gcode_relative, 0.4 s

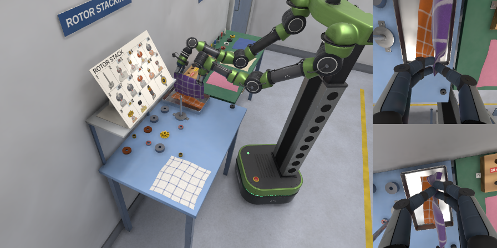R 763 -291 187, 22 -16 -96, -55 -83 2, 0, tips 0 -6 141, 12 5 143, -12 6 144. L 612 -191 176, 9 -8 -99, -55 -84 1, 0, tips 0 7 142, 12 -7 144, -12 -9 145. Base. Camera 815 1207 1153, -6 -71 -70, -100 6 2

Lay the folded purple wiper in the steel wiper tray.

T1 G91 G1 X9.8 Y17.5 Z-17.6 A-2.5 B1.5 C-1.1 S0.0
T2 G91 G1 X10.0 Y17.7 Z-17.6 A-2.5 B1.7 C-0.8 S0.0
